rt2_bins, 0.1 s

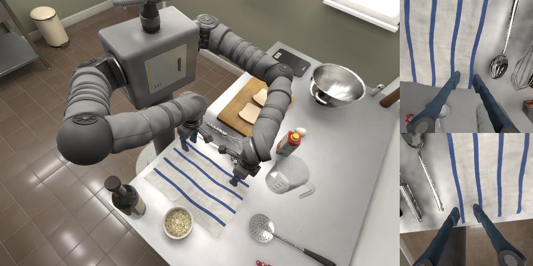R 322 -57 54, 1 0 -100, 23 -97 0, 36. L 554 -4 54, 0 0 -100, -23 97 0, 33. Camera 630 -335 815, -36 39 -85, 64 76 8

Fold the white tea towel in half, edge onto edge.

0 128 127 120 129 127 128 181 128 128 120 128 128 128 187
